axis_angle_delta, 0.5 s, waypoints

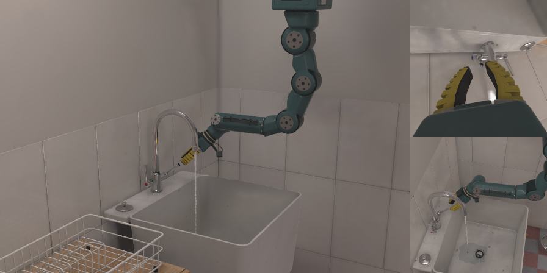R 464 47 981, 64 33 -70, -46 89 0, 32. Base. Camera -628 1791 1633, 48 -84 -26, -87 -49 0

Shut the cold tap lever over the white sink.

position: 3.3 1.5 -3.1; rotation: -0.58 -0.65 0.49 0.5; gripper: 2.6
base: 0.0 0.0 0.0
